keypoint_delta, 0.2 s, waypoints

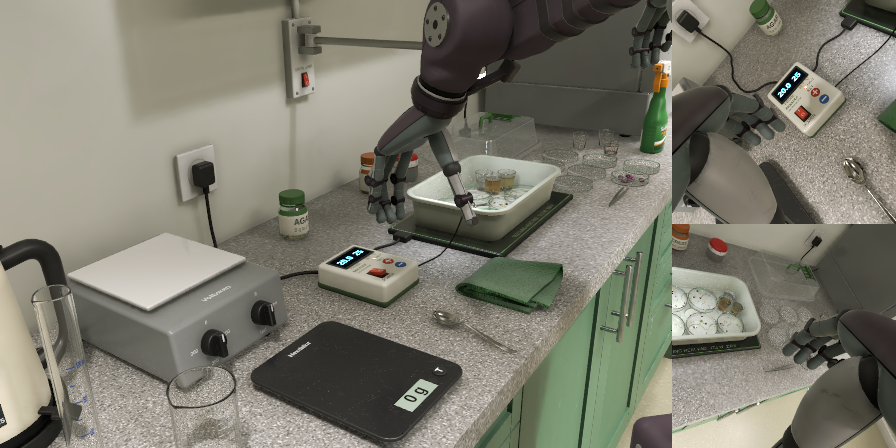R 490 180 1035, 0 100 0, -14 0 99, 114, tips 15 -24 137, 21 109 141, 4 109 141, -13 110 136, -28 111 118. L 111 320 813, 13 98 -16, 61 -21 -76, 114, tips 15 24 137, 21 -110 141, 4 -109 140, -13 -110 136, -28 -107 120. Camera 499, -1 37 93, 100 4 0

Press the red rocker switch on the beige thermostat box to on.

done
